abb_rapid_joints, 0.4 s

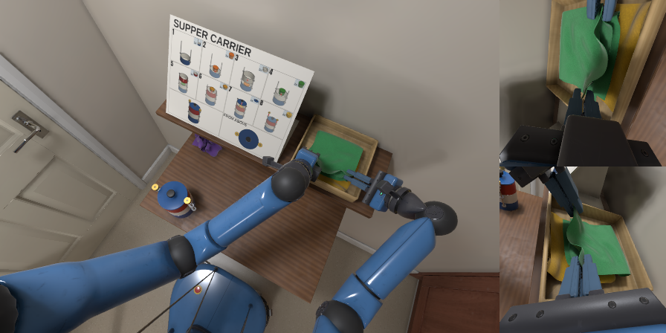R joints 17 32 80 57 -97 73, 663 -203 381, 34 77 -54, 85 0 53, 8. L joints -33 28 94 -19 -76 -63, 658 -76 386, 74 -11 -66, -67 0 -74, 8. Torso joints 841. Base. Camera 293 -51 1037, 36 17 -92, 47 -88 2
T_ROB_R: MoveAbsJ [17.3,32.0,80.2,57.1,-96.7,72.8], vmax, fine, tool0;
T_ROB_R: g_MoveTo 8.3;
T_ROB_L: MoveAbsJ [-32.9,27.7,93.6,-18.7,-76.4,-62.9], vmax, fine, tool0;
T_ROB_L: g_MoveTo 8.2;
Set_torso [841.1];
Set_base [0.0,0.0,0.0];

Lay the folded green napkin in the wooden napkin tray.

T_ROB_R: MoveAbsJ [17.4,32.1,80.3,57.1,-96.8,72.9], vmax, fine, tool0;
T_ROB_R: g_MoveTo 12.3;
T_ROB_L: MoveAbsJ [-33.0,27.7,94.0,-18.7,-76.8,-62.9], vmax, fine, tool0;
T_ROB_L: g_MoveTo 12.2;
Set_base [0.1,0.0,0.0];
